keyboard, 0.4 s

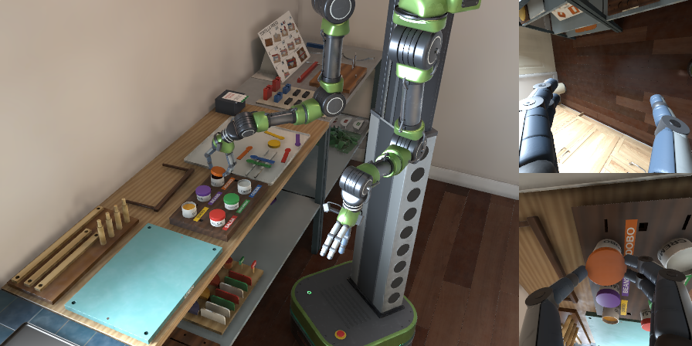R -161 1210 1812, -20 98 -7, 91 16 -40, 49, tips 0 -33 144, 12 33 146, -12 33 146. L 229 1139 1259, -35 83 -43, 43 55 72, 126, tips 0 75 145, 12 -74 147, -12 -74 147. Base. Camera 1305, 0 56 83, 100 0 0

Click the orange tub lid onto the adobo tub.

R> a1 f10 x15
